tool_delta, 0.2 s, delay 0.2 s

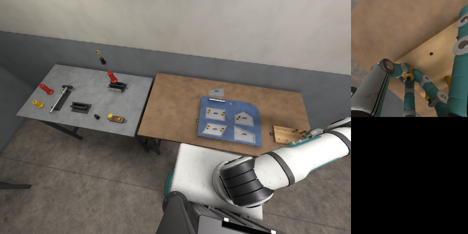R 841 880 251, 0 100 0, 18 0 98, 6, tips 0 -11 145, 106 -34 136, 6 8 146, -7 9 146, -106 -35 135. Base. Camera 923, 0 90 44, 100 0 0

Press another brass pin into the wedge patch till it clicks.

R520499450500500500499t500522485i494502505m488484486r513482485l510503507 B500500500
